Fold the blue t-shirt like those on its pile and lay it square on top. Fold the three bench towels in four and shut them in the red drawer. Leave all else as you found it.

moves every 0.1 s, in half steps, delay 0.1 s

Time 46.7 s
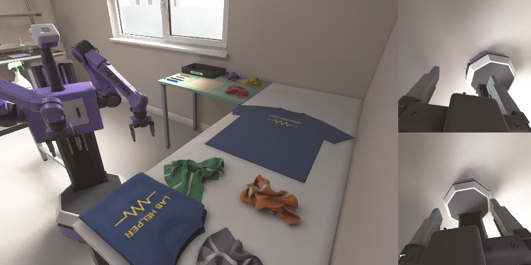C530 R350647460500600500413500451094e275555456 L426657508500600500413500451094e364549529

hold
E510497
E535488
E568478
E593469
E600467
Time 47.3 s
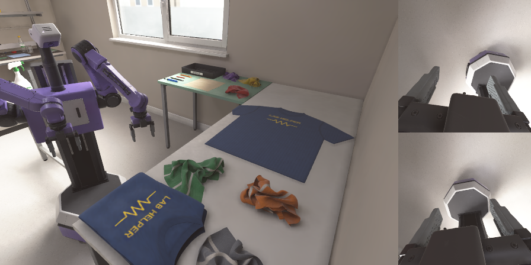C530 R350647460500600500413500451094e275555456 L426657508500600500413500451094e364549529

E584472
E553482
hold
hold
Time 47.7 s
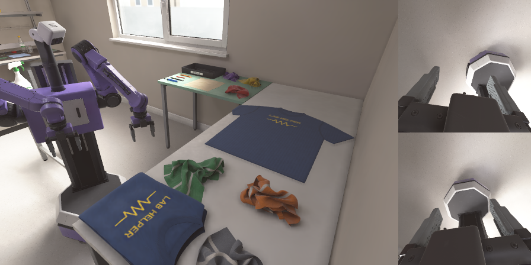C530 R350647460500600500413500451094e275555456 L426657508500600500413500451094e364549529

hold
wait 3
R500498500 L500498500
R500494500e500494500 L500494500e500494500
R500484500e500484500 L500484500e500484500
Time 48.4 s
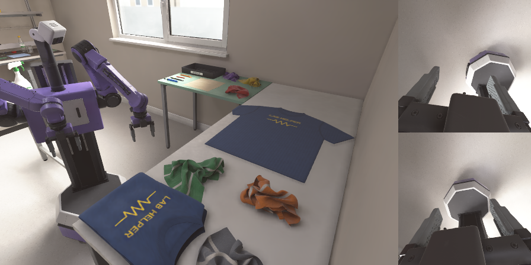C530 R350646460500600500413500451094e275555456 L426657508500600500413500451094e364549529

R500472500e500472500 L500472500e500472500
R500462500e500462500 L500462500e500460500
R500452500e500454500 L500452500e498454500
R500442500e496448503 L500442500e496450503
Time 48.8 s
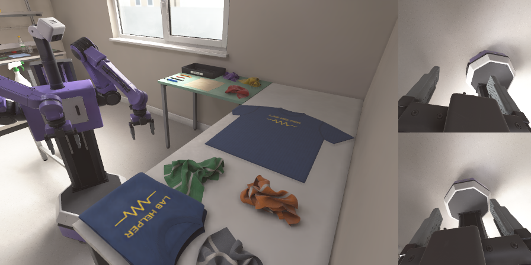C530 R350641460500600500413500451094e275549456 L426651508500600500413500451094e364543529

R500440500e496448503 L500440500e495448505
R500444500e498448502 L500444500e496450503
R500450500e500450500 L500450500e498450500
R500450500e500450500 L500450500e500450500
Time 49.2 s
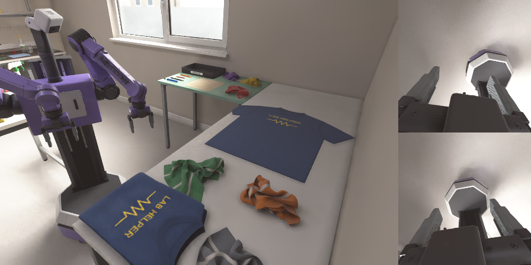C530 R350631460500600500413500451094e274540456 L426641508500600500413500451094e363534529

R500450500e500450500 L500450500e500450500
R498450500e500450500 L498450500e500450500
R500450500e500450500 L500450500e500450500
R500452500e500450500 L500452500e502450500
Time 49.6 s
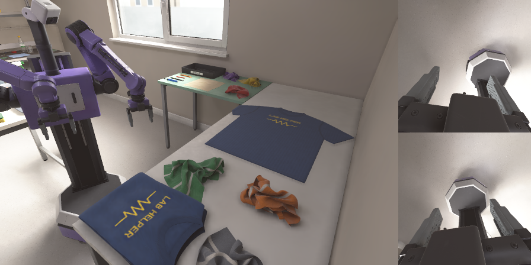C530 R350622460500600500413500451094e274531456 L426632508500600500413500451094e363525529

R500450500e500450500 L500450500e500450500
R500452500e500450500 L500452500e500450500
R500448500e500450500 L500448500e498450500
R500450500e500450500 L500450500e500450500
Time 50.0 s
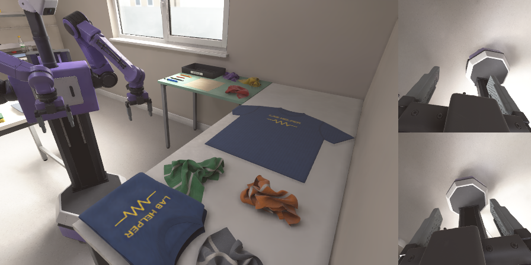C530 R350613460500600500413500451094e274522456 L426623508500600500413500451094e363516529

R500450500e500450500 L500450500e500450500
R500454500e500450500 L500454500e502450500
R500452500e500452500 L500452500e502450500
R500452500e500452500 L500452500e500450500
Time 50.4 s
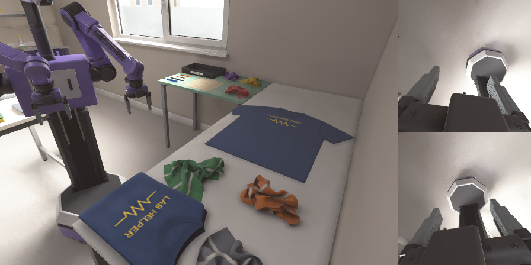C530 R350603460500600500413500451094e274513456 L426613508500600500413500451094e363507529

R500448500e500450500 L500448500e498450500
R500450500e500450500 L500448500e498450500
R500450500e500450500 L500450500e500450500
R500452500e500452500 L500454500e502450500
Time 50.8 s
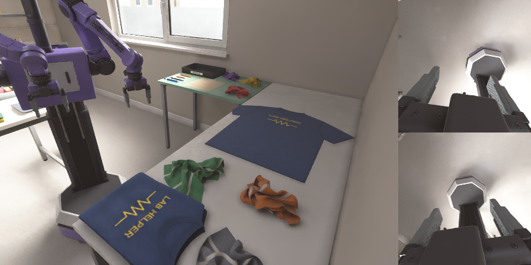C530 R350594460500600500413500451094e274504456 L426604508500600500413500451094e363498529

R500452500e500452500 L500452500e500452500
R500454500e500452498 L500454500e502452498
R500462500e504452497 L500460500e505452495
R498472500e506462497 L498472500e507460495
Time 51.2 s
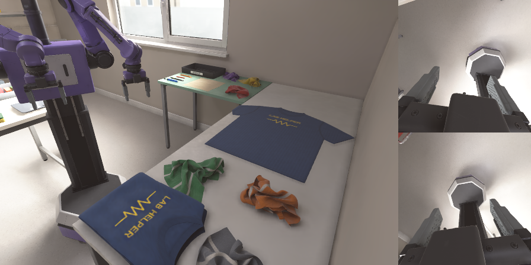C530 R350587460500600500413500451094e274495456 L426597507500600500413500451094e363489529

R498486500e504478497 Le506476497
R500494502 L500494500
hold
hold
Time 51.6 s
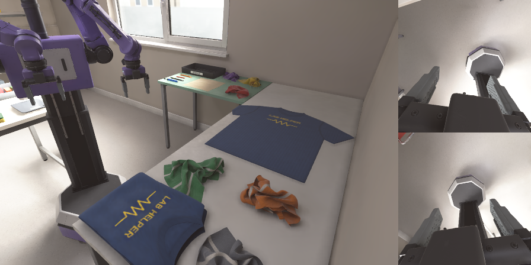C530 R350584460500600500413500451094e275493456 L426594508500600500413500451094e364486529

hold
hold
L498502500
L488510502505502505500
L472522505510506512500e524498495
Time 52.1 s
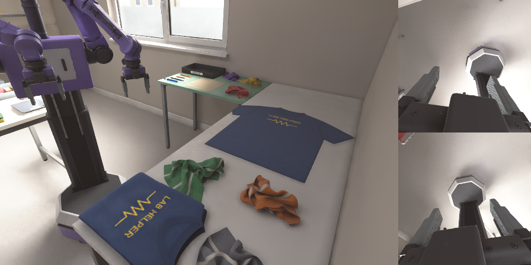C530 R350584460500600500413500451094e275493456 L426594508500600500413500451094e364486528

L454536507518510521500e544498496
L435546510524514530500e564498496
R500500500 L417554514531520537500e582504492
L406554518536524540500e598508491
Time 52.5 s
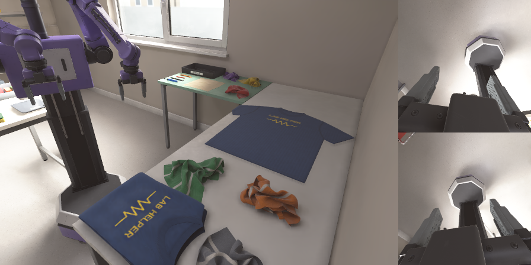C530 R350584460500600500413500451094e275493456 L417601509487598512410493456094e374486527

L400550519538530540500e612518491
L402542519538534538500e625528494
L409532513533538534500e634540499
L421524503526540528500e639554504
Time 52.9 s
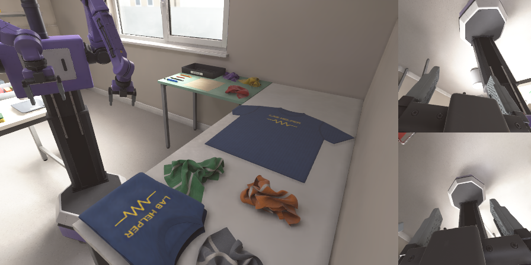C530 R350584460500600500413500451094e275493456 L399610512469587539407480470094e395491526

L438518485516538519500e641568512
L459514467504534509500e639582522
L479512445490524500500e633592534
L502508426478512492500e620598544
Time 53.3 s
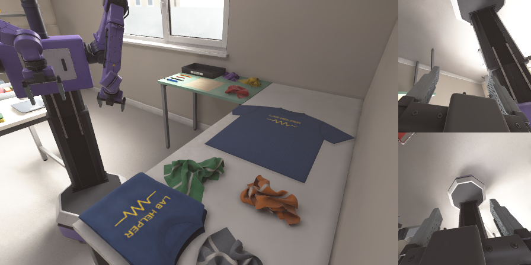C530 R350584460500600500413500451094e275492456 L389613508472580553404471492094e420504529

L524504412468498484500e606602555
L549500405463486479500e592604564
L571494403460472473500e577600571
L591488409460462471500e561592574
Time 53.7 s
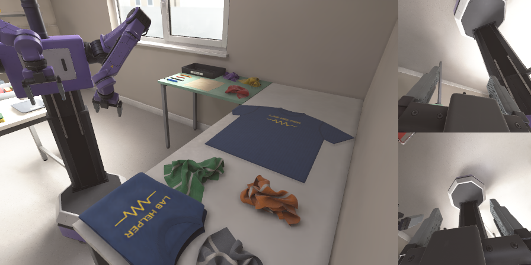C530 R350584460500600500413500451094e275493456 L394614494479590538402480494094e437522539

L605484421461454469500e544580573
L612482438466452470500e532568569
L610480457470454473500e523562567
L600480471477458478500e515546556
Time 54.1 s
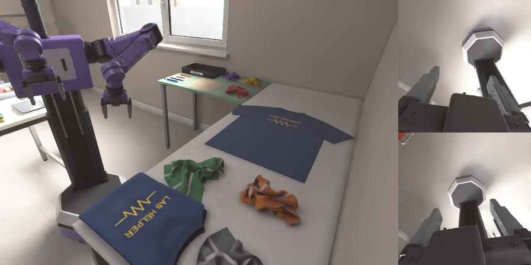C530 R350584460500600500413500451094e275493456 L415611479491599510406495467094e444535552

L581484485482466481500e508536543
L557490491489476486500e505524528
L530494496e503514516
L512498498497494496500e501504506
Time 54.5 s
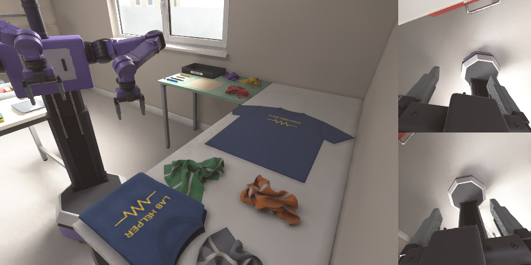C530 R350584460500600500413500451094e275492456 L427608477499600501412500452094e445541558

Le498496502
L498500500
hold
hold
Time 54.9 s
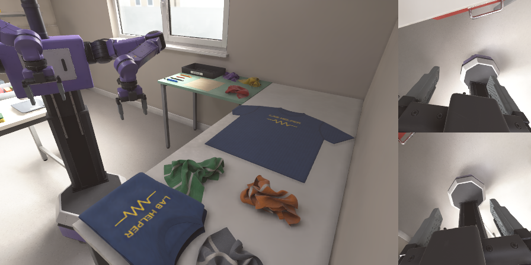C530 R350584460500600500413500451094e275493456 L428609477500600500413500450094e445540558

R500500498
R498498492502498500500
R494496481502496498500e483512473
R487496464503492495500e464528452
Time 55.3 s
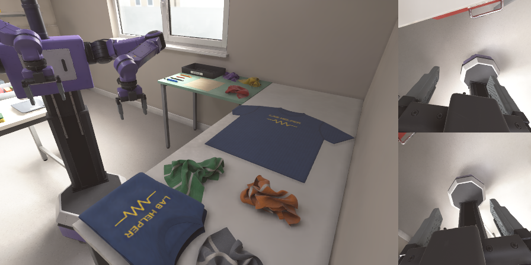C530 R350584459500600501414500450094e274494454 L428608477500600500413500450094e445540558

R479498443505490493500e447544435
R469506422505490493500e433562425
R457514404504490491500e420578424
R442526391e409594428
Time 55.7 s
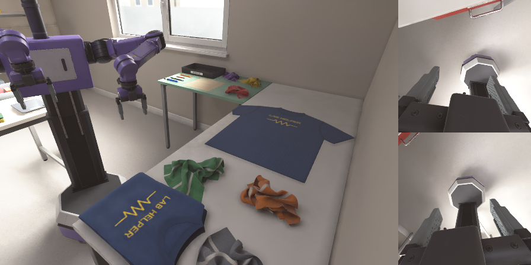C530 R345584446505600504417506444094e263504442 L428608477500600500413500450094e445540558

R426540380499498494500e399606438
R409554377e395612453
R394566380496506501500e395612471
R386574392495508505500e402606488
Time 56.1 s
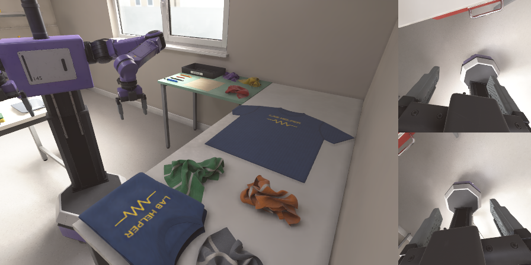C530 R331593425508600504417508444094e244523432 L427608477500600500413500450094e445540558

R382574406494510509500e411594503
R388568426494510511500e423576513
R404556445496510511500e442560515
R428540467498508509500
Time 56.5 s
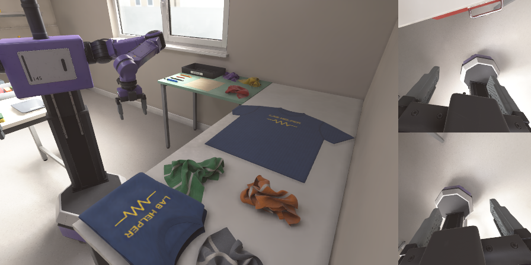C530 R311605410502600501414503449094e230538434 L427608477500600500413500450094e445540558

R460522481
R484508493
hold
hold
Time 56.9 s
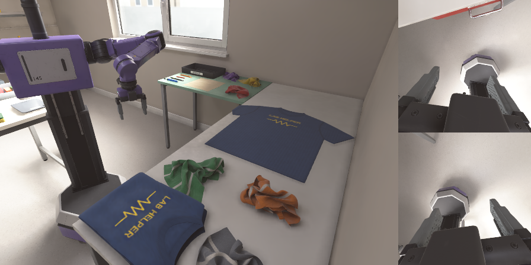C530 R306608408500600500413501451094e227541435 L427608477500600500413500450094e445540558

hold
hold
E497505
E488518
E479530
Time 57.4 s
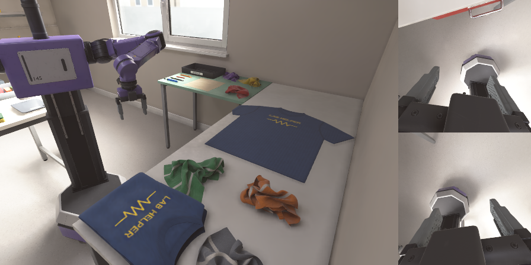C530 R306608408500600500413500451094e227540435 L427608477500600500413500450094e445540558

E479530
hold
hold
hold
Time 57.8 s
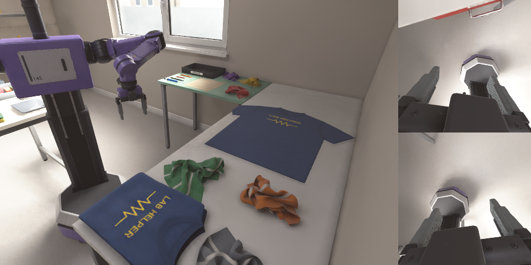C530 R306608408500600500413500451094e227540435 L427608477500600500413500450094e445540558

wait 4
E492510
E472535
E449565
E432585
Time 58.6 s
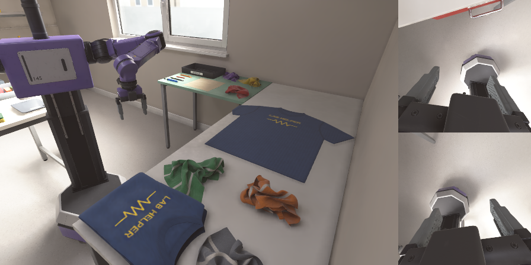C530 R306608408500600500413500451094e227540435 L427608477500600500413500450094e445540558

E433585
E451562
hold
hold
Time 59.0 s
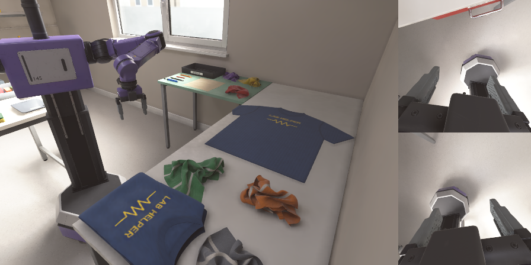C530 R306608408500600500413500451094e227540435 L427608477500600500413500450094e445540558

hold
hold
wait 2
E499500
E485494
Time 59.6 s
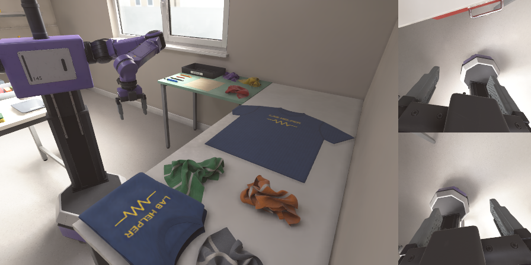C530 R306608408500600500413500451094e227540435 L427608477500600500413500450094e445540558

E458482
E428469
E409461
E411462
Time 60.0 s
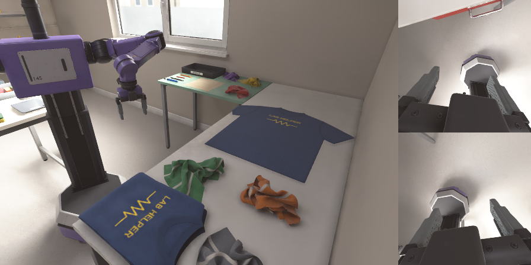C530 R306608408500600500413500451094e227540435 L427608477500600500413500450094e445540558

E436473
hold
hold
hold
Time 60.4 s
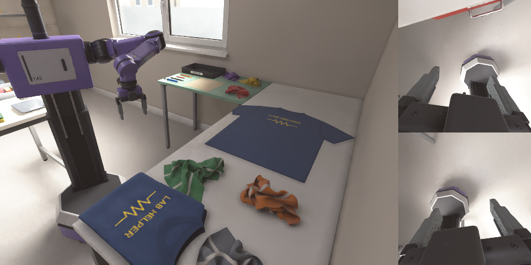C530 R306608408500600500413500451094e227540435 L427608477500600500413500450094e445540558

hold
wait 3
B500500502
B500500508
B500500515
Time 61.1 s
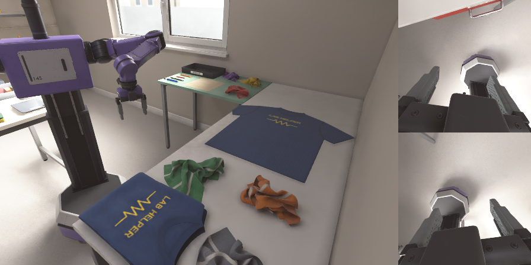C530 R307608408500600500413500450094e228540434 L428608478500600500414500450094e445540559

B500500522
R502500501 B500500529
R502500501 B500500535
L501500503 B500500541
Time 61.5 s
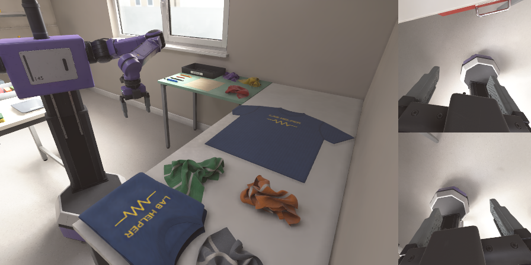C530 R315608408500600500417500445094e236540428 L432608486500600500417500444094e443540570

R502500501 B500500547
B500500553
B500500558
L502500501 B500500563
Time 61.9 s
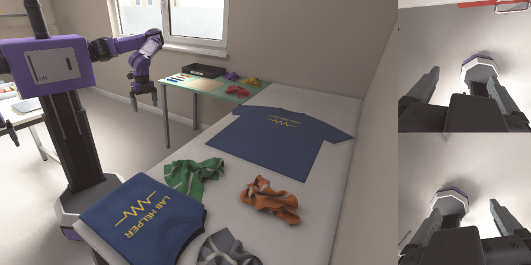C530 R334608410500600500425500434094e254540418 L438608503500600500426500433094e437540589

B500500568
B500500572
R501500501 B500500576
B500500579
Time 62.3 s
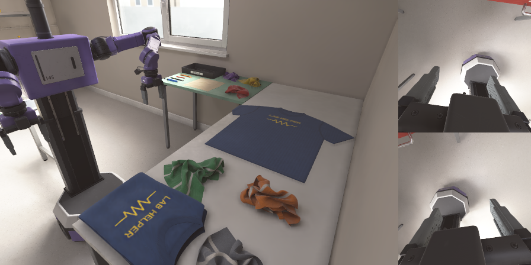C530 R359608417500600500440500420094e280540409 L443608529500600500440500420094e424540614

L500498503 B500500582
B500500585
R500498500 B500500587
B500500588
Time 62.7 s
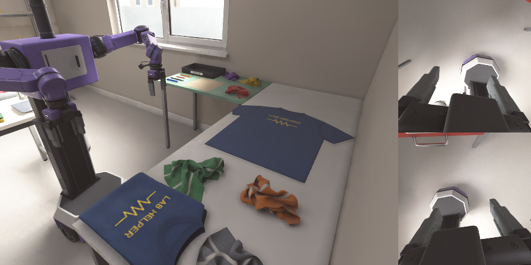C530 R387609432500600500461500408094e313540406 L442608561500600500461500408094e403540639

B500500589
B500500590
B500500590
B500500589
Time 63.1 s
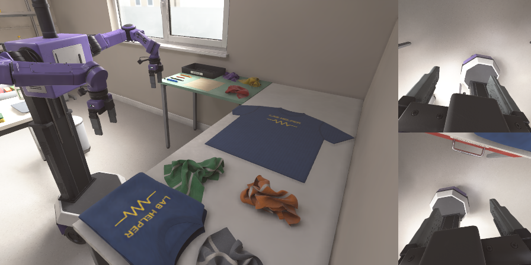C530 R413608455500600500485500401094e347540411 L432608594500600500486500401094e375540659

B500500587
B500500585
B500500583
B500500581
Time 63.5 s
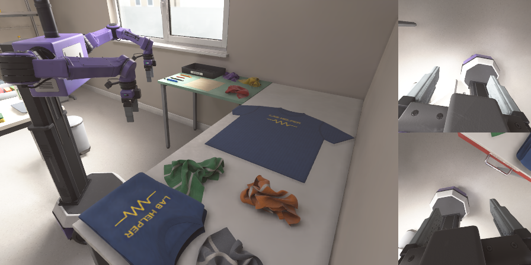C530 R431608483500600500510500401094e378540424 L415608622500600500511500401094e344540671

B500500578
B500500574
B500500569
L501500498 B500500564
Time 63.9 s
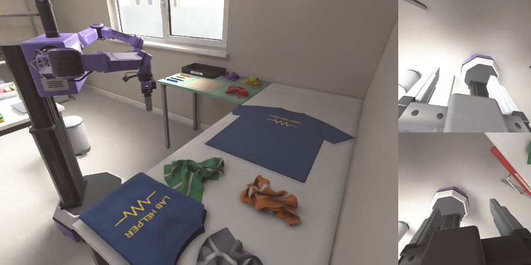C530 R440608511500600500532500405094e402540441 L395608643500600500532500405094e315540675

B500500559
R499500497 B500500554
B500500549
B500500543
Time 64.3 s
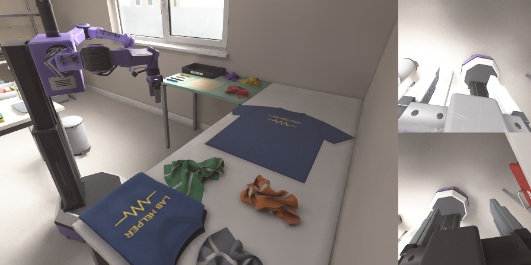C530 R443608533500600500547500412094e416540456 L376608656500600500548500412094e293540674

B500500537
L501500498 B500500530
R501500498 B500500523
B500500516
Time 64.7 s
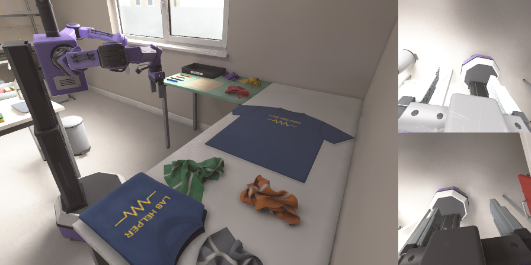C530 R443608546500600500556500417094e424540466 L364608662500600500556500417094e281540672

R501500496 L503500499 B500500510
B501500504
B505500501
B513500499
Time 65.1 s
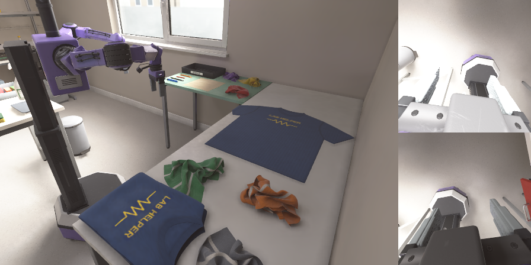C530 R443608549500600500558500419094e425540468 L362608663500600500559500419094e280540672

L502500501 B523500500
B531500500
B539500500
B546500500
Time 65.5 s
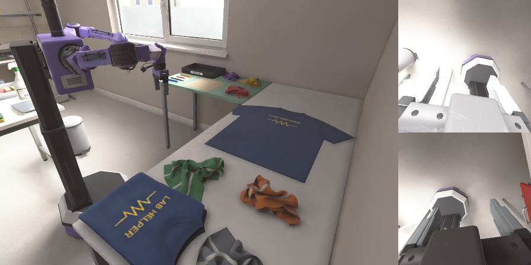C530 R451608555500600500558500419094e435540475 L370608669500600500559500419094e289540679

B553500500
B559500500
B564500500
B568500500
